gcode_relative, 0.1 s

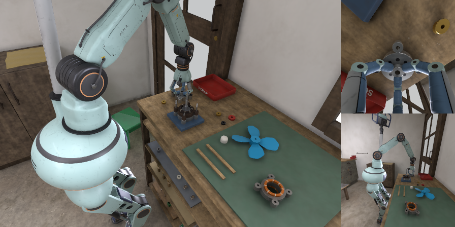R 463 135 24, 0 -1 -100, -24 97 -1, 21, tips 0 -20 132, 16 8 131, -17 9 131. Base. Camera -101 -642 666, 42 65 -63, 85 -53 1

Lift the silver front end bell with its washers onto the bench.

G91 G1 X0.0 Y0.0 Z0.0 A0.0 B0.0 C0.0 S28.4
M100 (thumb) 0.0 -1.6 0.1
M100 (middle) -1.4 0.3 0.2
